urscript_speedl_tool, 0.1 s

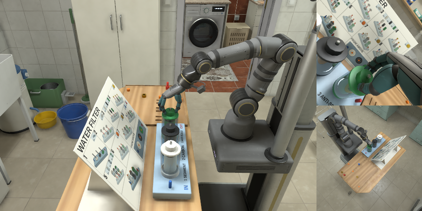R 48 521 765, 1 100 -1, -100 1 -5, 31, tips 13 19 105, 20 62 106, 5 62 105. Base. Camera 684, 0 55 84, 100 0 0

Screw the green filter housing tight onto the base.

speedl(in_tool([0.003, 0.000, 0.000, -0.04, 0.02, 1.86]), a=5)
rq_move(204)
set_thumb([0.004, -0.028, 0.019])
set_index([0.001, 0.018, 0.011])
set_middle([0.000, 0.019, 0.010])
set_base([0.000, 0.000, 0.00])
